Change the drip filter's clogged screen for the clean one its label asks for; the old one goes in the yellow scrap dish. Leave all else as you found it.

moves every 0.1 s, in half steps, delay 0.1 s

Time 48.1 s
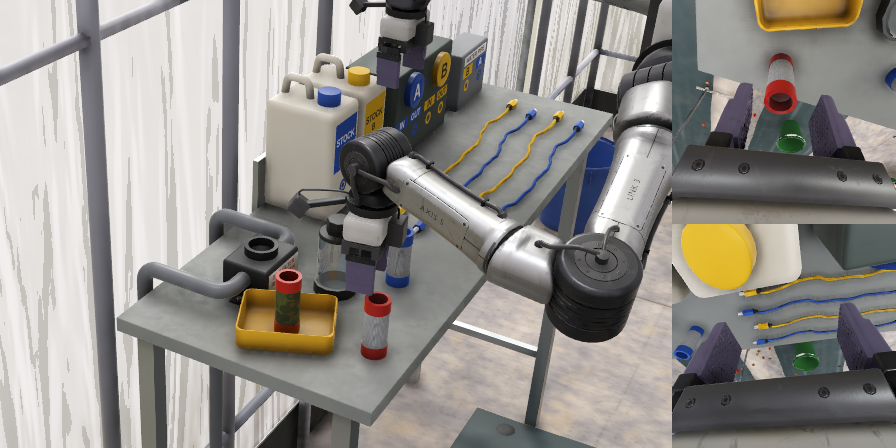C530 R537686704500600500547500588094e595650760 L524712575500600500530500595056e588680526

L509504495e511496494
hold
hold
L500502502
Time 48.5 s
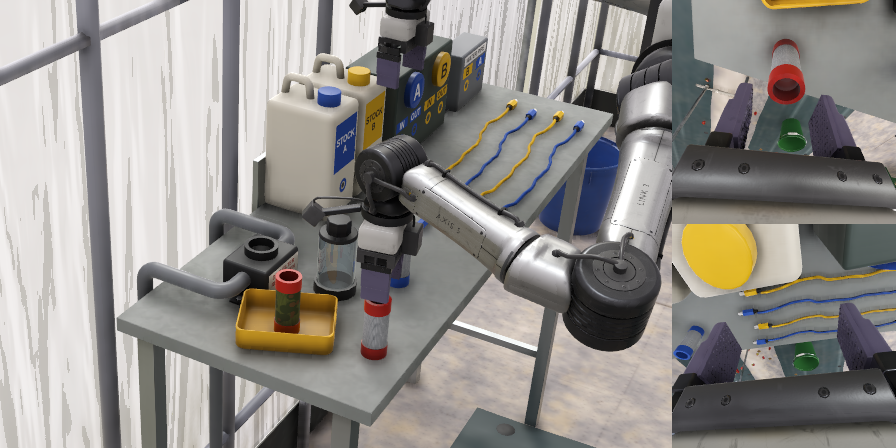C530 R537686704500600500547500588094e595650760 L525712574500600500530500595056e589680525

L498510502
L497520504
L499536504
L500546502
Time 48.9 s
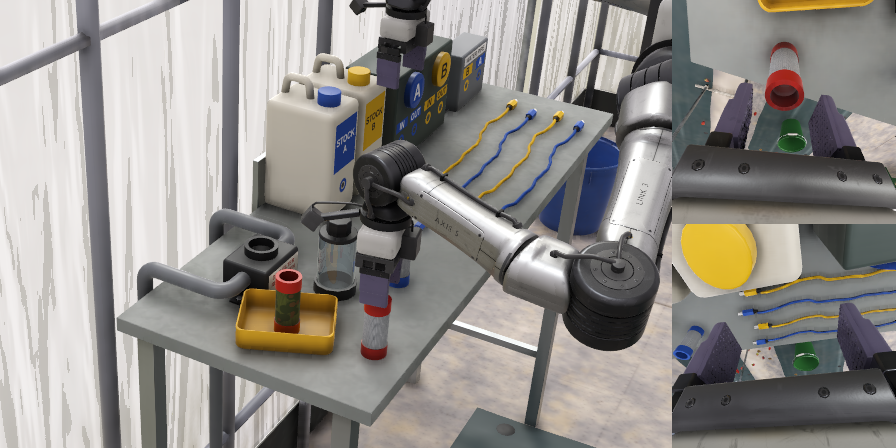C530 R536686704500600500547500588094e595650760 L525716575500600500530500595056e589680525

L500542500
L500528500
L500512500
hold
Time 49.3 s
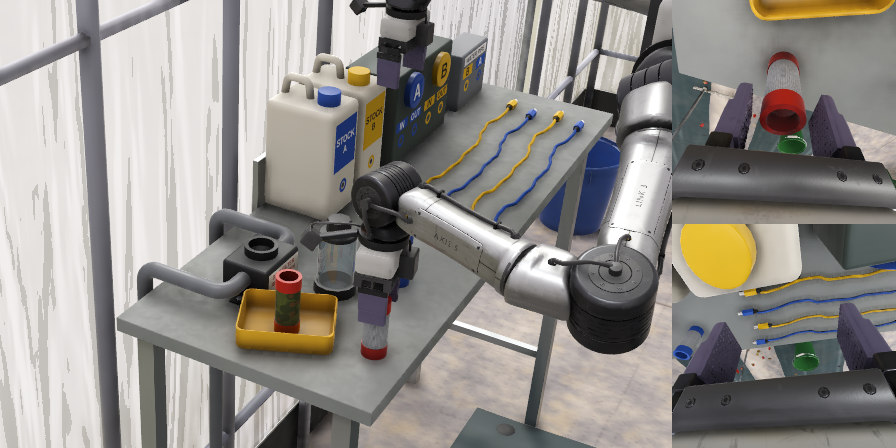C530 R536686704500600500547500588094e595650760 L525723575500600500530500595056e589681525

L500500500
L500500500500500500492
hold
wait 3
L500500500500500500492
